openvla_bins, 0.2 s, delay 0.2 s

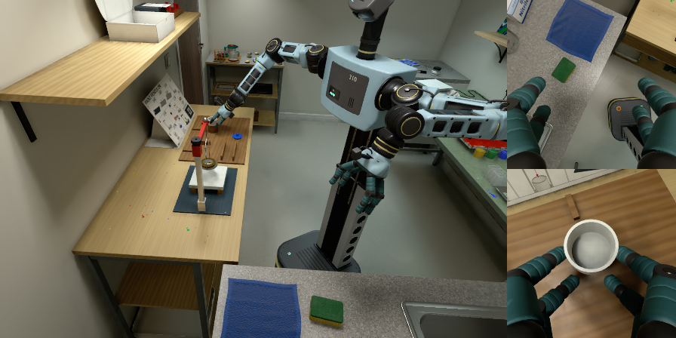R -213 -274 1686, -58 48 66, 39 -54 74, 49, tips 19 -33 131, 19 32 131, -19 23 130, -19 -22 130. L 258 67 774, -43 81 41, -37 -57 73, 99, tips 19 58 131, 19 -57 131, -19 -58 131, -19 58 131. Base. Camera 886, 4 -80 -60

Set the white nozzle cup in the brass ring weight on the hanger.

128 116 119 128 128 128 78 128 128 128 128 128 128 128 128 128 128 128 128 128 128 128 128 128 128 228 128 128 128 128 128 128 128 128 128 128 128 128 128 128 128
